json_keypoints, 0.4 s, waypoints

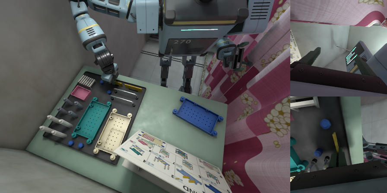R 275 -459 33, 0 -1 -100, -95 31 0, 3. L 252 223 224, 55 -24 80, -81 9 58, 110. Base. Camera 741 -231 741, -46 -4 -89, -2 100 -3
{"right": {"points": [276.0, -458.0, 153.3, 286.5, -462.6, 33.3, 264.4, -455.3, 33.3]}, "left": {"points": [186.7, 251.4, 127.3, 199.8, 228.6, 261.3, 305.1, 217.3, 186.0]}, "base": [0.0, 0.0, 0.000]}

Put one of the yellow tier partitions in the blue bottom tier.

{"right": {"points": [276.2, -457.5, 163.3, 285.3, -461.7, 43.2, 265.8, -455.3, 43.3]}}
